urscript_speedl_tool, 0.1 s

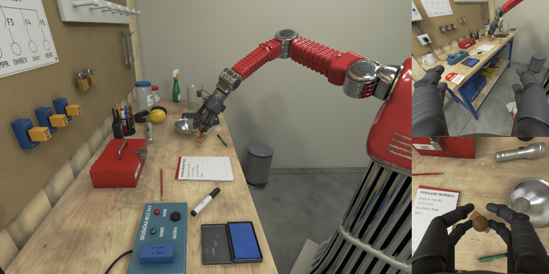R -19 387 832, -52 85 -9, -17 0 99, 21, tips 18 -18 146, 18 19 146, -18 21 147, -18 -21 147. L 458 272 96, -65 26 71, 76 19 63, 126, tips 18 74 147, 18 -74 147, -18 -74 147, -18 74 147. Camera 498, 1 47 88, 100 -3 0

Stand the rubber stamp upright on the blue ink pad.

speedl(in_tool([0.031, -0.089, -0.062, 0.00, 0.00, 0.00]), a=5) # right
rq_move(213) # right
set_thumb([0.000, 0.000, 0.000]) # right
set_index([0.000, 0.000, 0.000]) # right
set_middle([0.000, -0.013, -0.002]) # right
set_ring([0.000, 0.000, 0.000]) # right
speedl(in_tool([0.000, 0.000, 0.000, 0.00, 0.00, 0.00]), a=5) # left
rq_move(0) # left
set_thumb([0.000, 0.000, 0.000]) # left
set_index([0.000, 0.000, 0.000]) # left
set_middle([0.000, 0.000, 0.000]) # left
set_ring([0.000, 0.000, 0.000]) # left
